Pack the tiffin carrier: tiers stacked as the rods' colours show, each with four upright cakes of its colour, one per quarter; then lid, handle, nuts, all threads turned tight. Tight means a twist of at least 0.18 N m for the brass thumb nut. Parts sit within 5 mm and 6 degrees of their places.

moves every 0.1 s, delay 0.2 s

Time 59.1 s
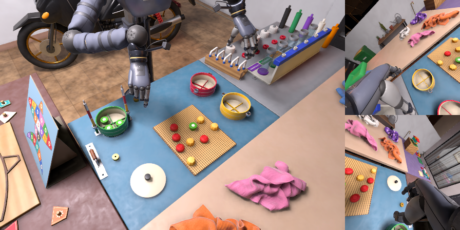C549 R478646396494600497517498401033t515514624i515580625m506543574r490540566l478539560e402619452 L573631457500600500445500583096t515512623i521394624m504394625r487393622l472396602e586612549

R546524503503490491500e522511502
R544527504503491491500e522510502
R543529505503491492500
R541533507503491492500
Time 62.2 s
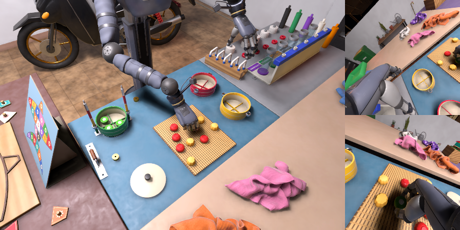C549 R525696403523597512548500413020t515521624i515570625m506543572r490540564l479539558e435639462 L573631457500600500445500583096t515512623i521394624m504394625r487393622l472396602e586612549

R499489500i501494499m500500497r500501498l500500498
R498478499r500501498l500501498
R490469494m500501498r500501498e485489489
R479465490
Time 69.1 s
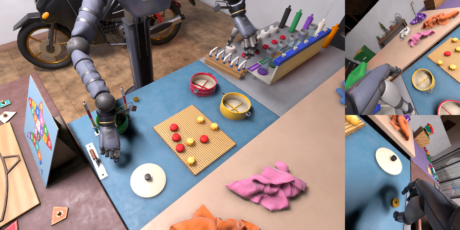C549 R441694365482598494532500405034t516513625i515580625m507544574r490540566l479539560e400630458 L573631457500600500445500583096t515512623i521394624m504394625r487393622l472396602e586612549

R500509501t499505500i500495500
R501512501t500505500i500495500
R500512500t500505500i500495500
R500510500t500504500i500495500
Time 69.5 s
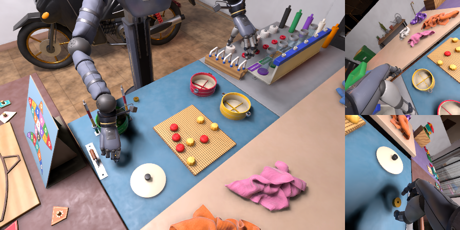C549 R442697366482598494531500405028t515517625i515576626m507544574r490540566l479539560e401631458 L573631457500600500445500583096t515512623i521394624m504394625r487393622l472396602e586612549

R500507500t500504500i500494500
Rt500504500i500494500
Rt500505500i500494500
R500500500t500505500i500494500
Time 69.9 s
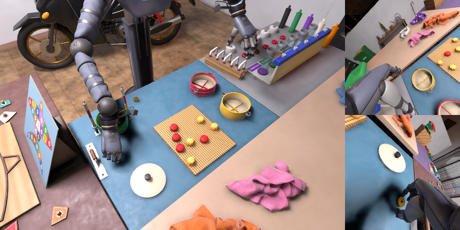C549 R442701366482598494531500405020t515522625i515570626m507544574r490540566l479539560e403632458 L573631457500600500445500583096t515512623i521394624m504394625r487393622l472396602e586612549

Rt500505500i500494500
Rt500503499i500496499
Rt501509498i502491497m500500498r500501498l500500498
Rt501514496i502487495m500500497r500500497
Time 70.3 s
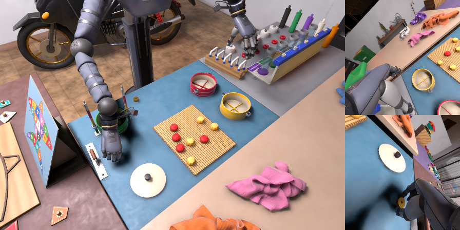C549 R442701366482598494531500405015t515525625i515566626m507544574r490540566l479539560e404633458 L573631457500600500445500583096t515512623i521394624m504394625r487393622l472396602e586612549

Rt501515496i502486496m500500497r500500497l501500497
R500498501t502516496m500500497r500500497
R500489501m500500497r500500497l501501498e494493498
R499479500i502486496m500500497r500500497l500500498
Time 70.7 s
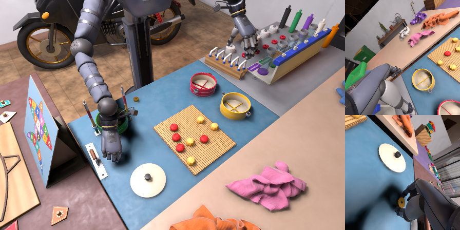C549 R442701366482598494531500405013t515526624i515564625m507544571r490540563l479539557e404633458 L573631457500600500445500583096t515512623i521394624m504394625r487393622l472396602e586612549

R500469500t501515496m500500497r500500497l500500498
R501464501
R506464504500499500500m500500497r500501497l500501498
R512470509500498500500
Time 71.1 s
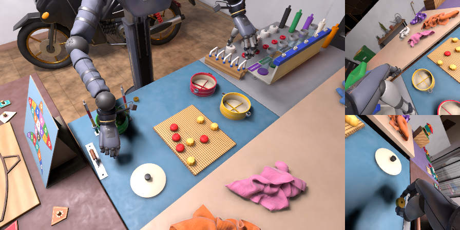C549 R442691366482598494531500405013t515526624i515565625m507544568r491540559l479540554e400629458 L573631457500600500445500583096t515512623i521394624m504394625r487393622l472396602e586612549

R521476518501497500500m500500497l500501498
R529481526501496500500
R533487533500495500500m500501498r499501499l500501498
R534492538500494500500
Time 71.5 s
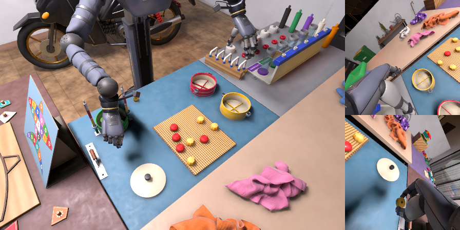C549 R448679371482598493534500406013t515526624i515565625m507544564r491541557l479541552e395626457 L573631457500600500445500583096t515512623i521394624m504394625r487393622l472396602e586612549

R532498541500494500500
R529501542500494500500r500502499e496505504
R526506544501494500500
R523509545501494500500
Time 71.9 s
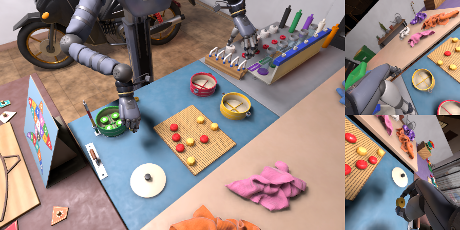C549 R462676388482598491542499409014t515526624i515565625m507545563r490542556l478542551e394628460 L573631457500600500445500583096t515512623i521394624m504394625r487393622l472396602e586612549

R521514547501495500500
R517518546500495500500
R513524543500495500500
R510529538501496500500
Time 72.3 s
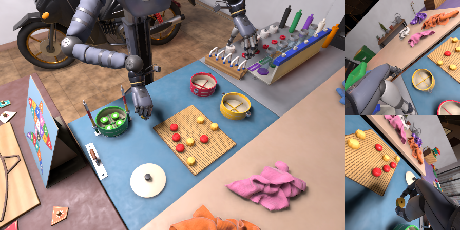C549 R472681408483598490549500413014t515526624i515565625m507545563r490543556l478542550e392632463 L573631457500600500445500583096t515512623i521394624m504394625r487393622l472396602e586612549

R507532527501497500500
R504532517
R501526508500499500500
R500518502
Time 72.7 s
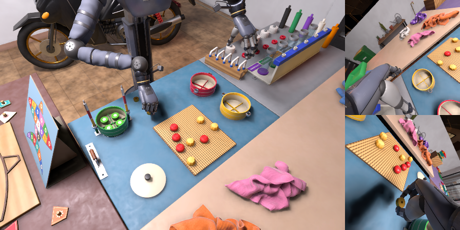C549 R475693422483598490554500416014t515526624i515565625m507545563r490543556l478542550e391638468 L573631457500600500445500583096t515512623i521394624m504394625r487393622l472396602e586612549

R499510500
R500504500
hold
hold
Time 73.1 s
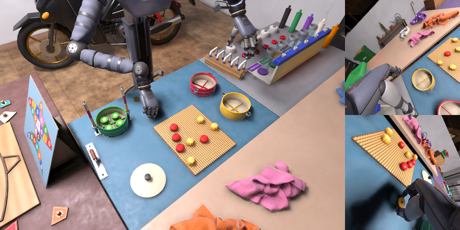C549 R475701423483598490555500416014t515526624i515565625m507545563r490543556l478542550e392642471 L573631457500600500445500583096t515512623i521394624m504394625r487393622l472396602e586612549

hold
Rt501507498i501493498
R500499500t499500500i500499500
R500498500t500499500i500502500
R500496500t500498500i500503500
R500489500t500497500i500504500e497493496
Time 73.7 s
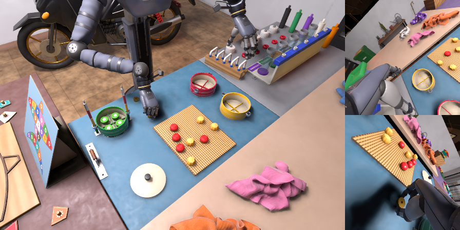C549 R475701423484598490555500416015t514525624i515565626m507545563r490543556l478542550e392642471 L573631457500600500445500583096t515512623i521394624m504394625r487393622l472396602e586612549

R500480500t500493500i500508500m500499503r500499502l500499501
R499468499t500495500m500498507r500496504l501498505
R498459498501499499500t501497500m499498507r500499505l500499504
R497452494501498499500m499500506r500499503l501498504
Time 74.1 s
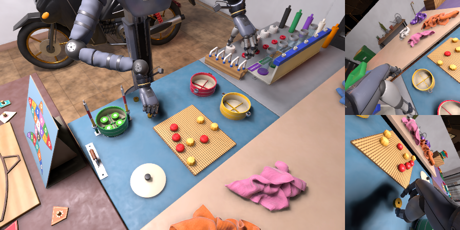C549 R475696423484598489555500416021t514522624i515571626m507545564r490543556l478541551e392639469 L573631457500600500445500583096t515512623i521394624m504394625r487393622l472396602e586612549

R494449491501497499500m500500504r500501504l500499504
R491448487502495498500m500500503l501499504
R488450483503493496500m500500502r500501503
R483454478504490495500r500500502
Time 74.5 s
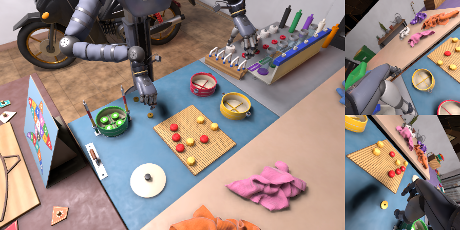C549 R474676421485598490557500418026t515519624i515575626m506543572r490541561l479539556e388632465 L573631457500600500445500583096t515512623i521394624m504394625r487393622l472396602e586612549

R478459476505488495500l500500501
R473468477506486494500r500499501
R471478480507484493500
R469488486508484493500r500499501
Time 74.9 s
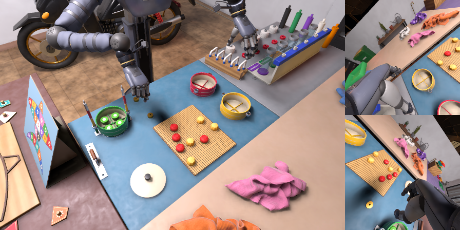C549 R467656412492600494568501427026t515518624i515575626m506543574r490541565l479539559e380619462 L573631457500600500445500583096t515512623i521394624m504394625r487393622l472396602e586612549

R469496492508484494500
R468505499508484494500
R468512506508484495500
R467521513508484495500
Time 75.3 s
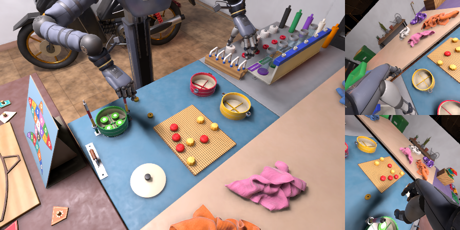C549 R455650406502600504583501445026t515518624i515575626m506543574r490540566l479539560e371610465 L573631457500600500445500583096t515512623i521394624m504394625r487393622l472396602e586612549

R468527518509484496500
R471535521508486497500e491498509
R477541521507488498500e495503507
R485546515504492499500
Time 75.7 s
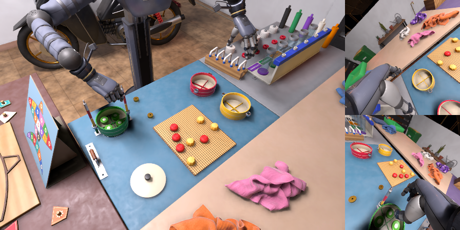C549 R441658411507598518594500465026t515518624i515575626m506543574r490540566l479539560e365607470 L573631457500600500445500583096t515512623i521394624m504394625r487393622l472396602e586612549

R493548508502496500500
R497545503501499500500
R500539501
R500530500
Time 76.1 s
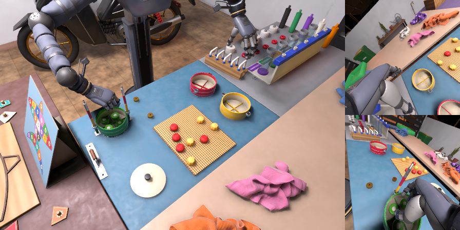C549 R433677417506597525597500477026t515518624i515575626m506543574r490540566l479539560e365612472 L573631457500600500445500583096t515512623i521394624m504394625r487393622l472396602e586612549

R500520500
R500510500
R500504501
R500501500
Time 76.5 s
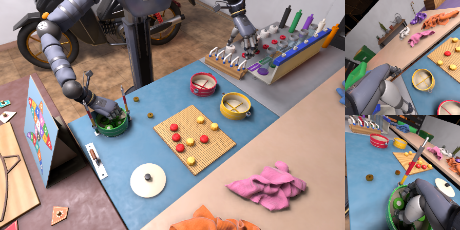C549 R433691417506596525597500477026t515518624i515575626m506543574r490540566l479539560e369620472 L573631457500600500445500583096t515512623i521394624m504394625r487393622l472396602e586612549

hold
hold
hold
R500502500t500505500i500494500
R500505500
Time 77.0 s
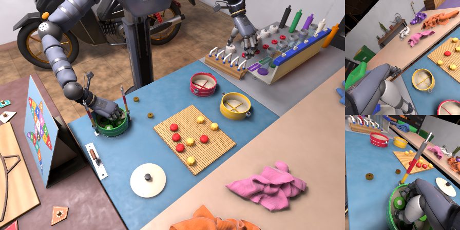C549 R433692417506597525597500477026t515518624i515575626m506543574r490540566l479539560e369621472 L573631457500600500445500583096t515512623i521394624m504394625r487393622l472396602e586612549

R500506500t500505500i500494500
R500506500t500501500i500499500
R500506501t500503499i501494499r500500499
R500506501t500505499i501492498m500500497r500500497l501500498
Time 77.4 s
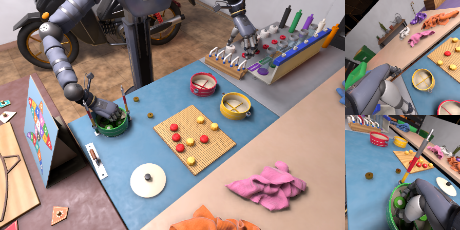C549 R433693417506597525597500477020t515522624i515571626m506543574r490540566l479539560e370622472 L573631457500600500445500583096t515512623i521394624m504394625r487393622l472396602e586612549

R500504501i500493499l501500497
Rt500506499i500494499m500500497r500500497
Rm500500497r500500497l500500498
Rm500500497l500501498
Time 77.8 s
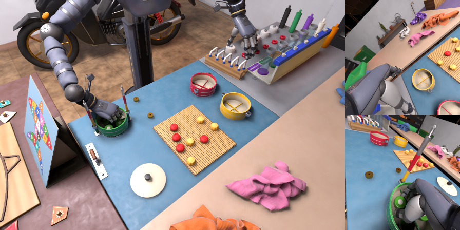C549 R433695417506597525597500477020t515522624i515569625m506543571r490540563l479539557e370623472 L573631457500600500445500583096t515512623i521394624m504394625r487393622l472396602e586612549

Rm500500497r500501498
hold
Rm500501498r499501499l500501499
R501502502
R503502503
hold
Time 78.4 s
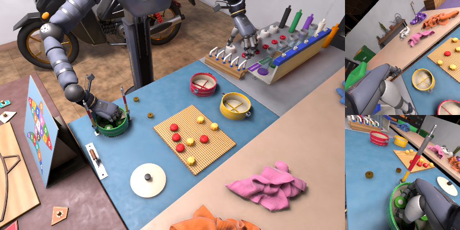C549 R433695417506597525597500477019t515523624i515569625m506544566r490541560l479540555e370623472 L573631457500600500445500583096t515512623i521394624m504394625r487393622l472396602e586612549

hold
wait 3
R501501501t500503500i500498500
R501500501t500499500i500500501
Rt500498500i500502500
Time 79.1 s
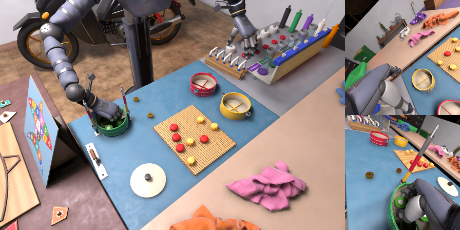C549 R434695418506597525597500477019t515523624i515568625m506544566r490541560l478541554e370623472 L573631457500600500445500583096t515512623i521394624m504394625r487393622l472396602e586612549

R500498501t500497500i500503500
R500491500t500496500i500504499
R500483500t500492500i500509500m500500502r500500502l500500501
R500473500t500494500i500508500m500499505r500499503l500500502
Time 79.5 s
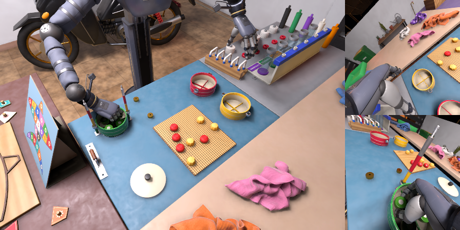C549 R434695418506597525597500477022t515521624i515570626m506544566r490541560l478541554e370622472 L573631457500600500445500583096t515512623i521394624m504394625r487393622l472396602e586612549

R500465500i500506500m500500506r500499505
R500457500m500500505r500499503l500500502
R500453500m500500503r500500502e489471498
R500451500m500500502r500500502l500500502
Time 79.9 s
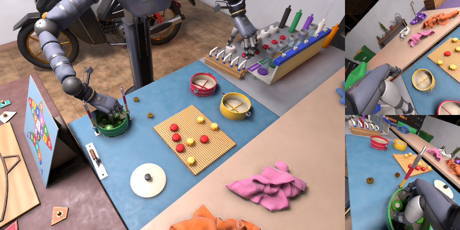C549 R434684418506597525597500477032t515514624i515579625m506544570r490540563l478540556e366616472 L573631457500600500445500583096t515512623i521394624m504394625r487393622l472396602e586612549

R500452500
R500453500m500500501
R500454500l501499501
R500459500
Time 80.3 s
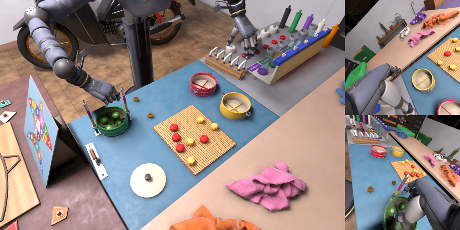C549 R434663418506597525597500477034t515513624i515580625m506544574r490540566l478540558e362605472 L573631457500600500445500583096t515512623i521394624m504394625r487393622l472396602e586612549

R500466501
R500475500
R500482500
R500491500
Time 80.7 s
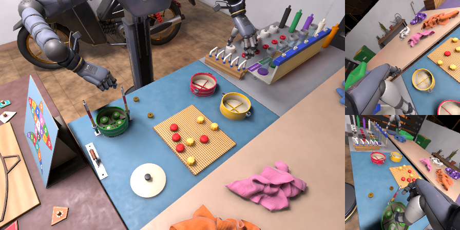C549 R434646418506597525597500477034t515513624i515580625m506544574r490540566l479540559e360598472 L573631457500600500445500583096t515512623i521394624m504394625r487393622l472396602e586612549

hold
hold
hold
Rt500497501i501504501m500500504r500500501
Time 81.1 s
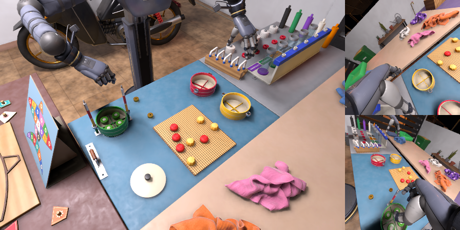C549 R434641418506597525597500477034t515513624i515580625m506544574r490540566l479539559e360597472 L573631457500600500445500583096t515512623i521394624m504394625r487393622l472396602e586612549

Rt500490501i502512501m499501520r500498512l501498506
Rt500481500i504520500m498522541r498513541l501500526
Rt500479498i505519498m498555544r496544553l497523546
Rt500484498i504513498m499553528r497567538l491558538
Rm500538508r500546514l493558516
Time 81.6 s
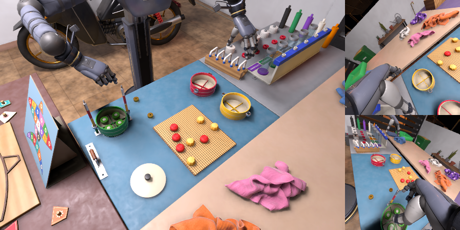C549 R434641418506597525597500477052t515503625i517593627m505547598r490538584l480537569e360597472 L573631457500600500445500583096t515512623i521394624m504394625r487393622l472396602e586612549

Rm500517500r501522499l496540496
Rr501510498l500514495
Rl501505498
Rl500503498
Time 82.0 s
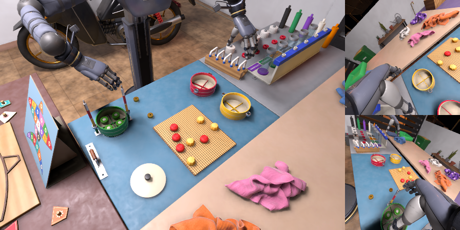C549 R434641418506597525597500477096t515487623i521606624m504603626r488599623l472597606e360597472 L573631457500600500445500583096t515512623i521394624m504394625r487393622l472396602e586612549

Rr500501500
hold
R505500501t500513502i500488502m500492500r500491500l500493503
R515499503499499500500t500517502i500484502m500488500r500488500l500489505
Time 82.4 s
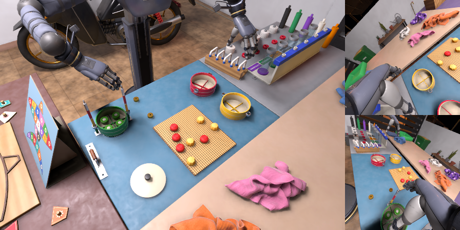C549 R434641418506597525597500477096t515487623i521606624m504606626r488607621l472602604e360597472 L573631457500600500445500583096t515512623i521394624m504394625r487393622l472396602e586612549

R528499505498499499500t500515501i500486501m500489500r500488500l500488504
R539500506497499498500t500510500i500491500m500489500r500488500l500487501
R547501508497499498500t500510500i500491500m500488500r500488500l500488500
R552502509496498498500t500511500i500491500m500488500r500488500l500489500
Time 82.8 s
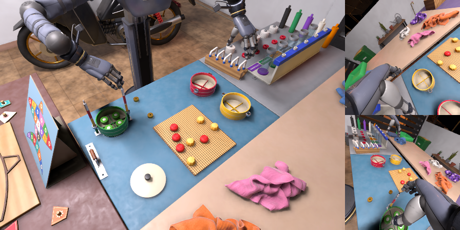C549 R440641419506597524598499478075t515503625i521591626m504595626r488595622l473590609e363601470 L573631457500600500445500583096t515512623i521394624m504394625r487393622l472396602e586612549

R554502509496498498500t500510500i500491500m500488500r500488500l500489500
R555502509496499497500t500509500i500490500m500488500r500488500l500495500
R555503509496499497500t500509500i500487500m500487500r500488500l500496500
R555504510496498497500t500509500i500492500m500494500r500495500l500498500e535517484
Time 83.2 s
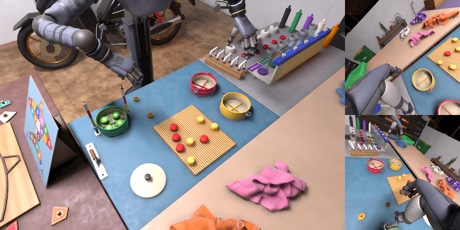C549 R462642423508598519598495481050t515515625i521580626m504581626r488580622l473574609e373612464 L573631457500600500445500583096t515512623i521394624m504394625r487393622l472396602e586612549

R555504510496498497500t500504499i500494499m500494499r500495500
R554505509496499497500m500498499
R554507509496499497500t501504499i500496499m500497500
R554508509496499497500t500502500i501500500m500499500
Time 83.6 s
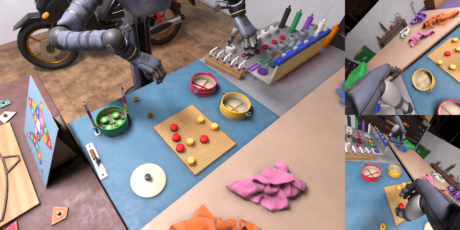C549 R486643427512598514598490483029t515525625i521568626m504569625r488570622l472570609e389620457 L573631457500600500445500583096t515512623i521394624m504394625r487393622l472396602e586612549

R554509509496499497500t500502500i500499500
R554510509496498497500i500501500
R553512509497498497500
R552513509496499497500
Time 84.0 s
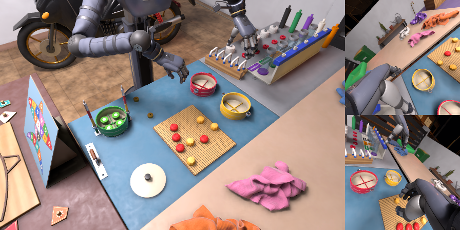C549 R509647431516598509598486486024t515527624i521566625m504567625r488567622l472569609e407626454 L573631457500600500445500583096t515512623i521394624m504394625r487393622l472396602e586612549

R552516509496499497500
R551518509496499497500
R550521508496499498500
R548525508497499498500
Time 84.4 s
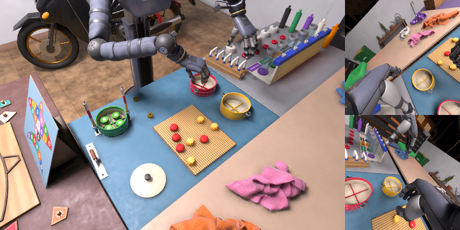C549 R533653435519598505598481489024t515527624i521566625m504567625r488567622l472569609e426630455 L573631457500600500445500583096t515512623i521394624m504394625r487393622l472396602e586612549

R545530508497499497500
R540536507497499497500
R532540505498499498500
R521541503498500499500
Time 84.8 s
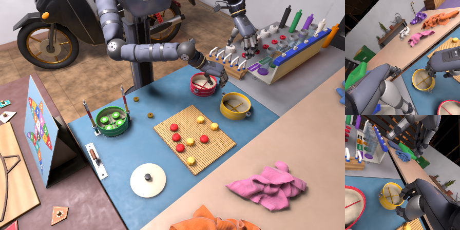C549 R554663439522597501597478492024t515527624i521566625m504567625r488567622l472569609e444633460 L574631457500600500445500583096t515512623i521394624m504394625r487393622l472396602e586612549

R511536501499500499500
R503527500499500499500
R500515499
R499508499
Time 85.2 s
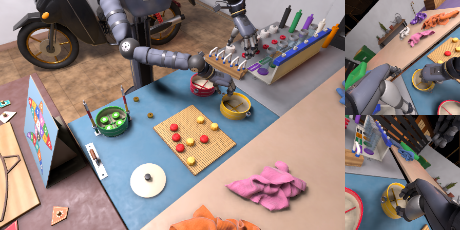C549 R564679441524597499597476494024t515527624i521566625m504567625r488567622l472569609e454636466 L574631457500600500445500583096t515512623i521394624m504394625r487393622l472396602e586612549

hold
hold
hold
hold
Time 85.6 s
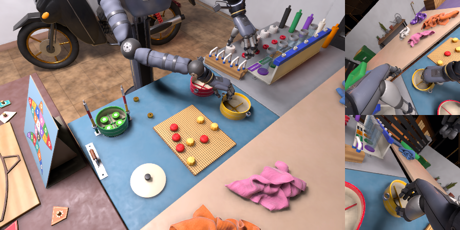C549 R564684440525597498597475494024t515527624i521566625m504567625r488567622l472569609e455638468 L573631457500600500445500583096t515512623i521394624m504394625r487393622l472396602e586612549

R499507500t500503500i500496500m500496500r500495500l500495500
R499515500500501500500
R500520500t500503500i500496500m500496500r500495500l500495500
R500520500t500503500i500496500m500496500r500495500l500495500
R500516501t500503500i500496500m500496500r500495500l500495500
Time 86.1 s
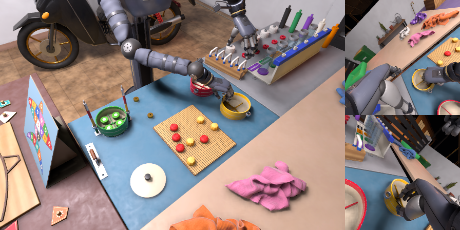C549 R564687440525597498597475493019t515529624i521564625m504564625r488563622l472566609e455639469 L573631457500600500445500583096t515512623i521394624m504394625r487393622l472396602e586612549

R499512500t500503500i500496500m500496500r500495500l500494500
R500506500t500503500i500496500m500495500r500495500l500494500
Rt500503500i500496500m500496500r500495500l500494500
Rt500503500i500495500m500495500r500495500l501500500
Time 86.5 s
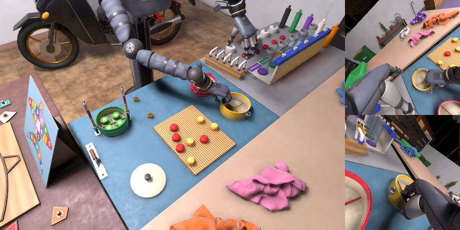C549 R564694440525597498597475493011t515533624i521559625m504559625r488557622l472559609e457640471 L574631457500600500445500583096t515512623i521394624m504394625r487393622l472396602e586612549

Rt500503500i500495500m500495500
Rt500499500m500498500r500497500l500501500
Rt501514495i499492496m500498498l500499499
Rt503530486i499485492m500495496l500498499
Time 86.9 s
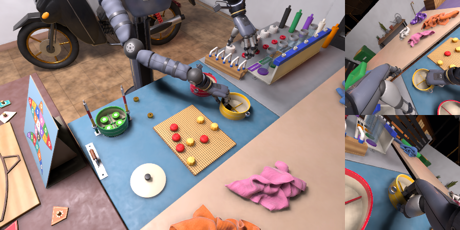C549 R564694440525597498597475493004t515535624i521555626m504553625r488552622l473557609e457640471 L574631457500600500445500583096t515512623i521394624m504394625r487393622l472396602e586612549

Rt505540478i499480489m500492495l500498499
Rt504536480i498479489r501494497
Ri498476488m501492496r501492496
hold
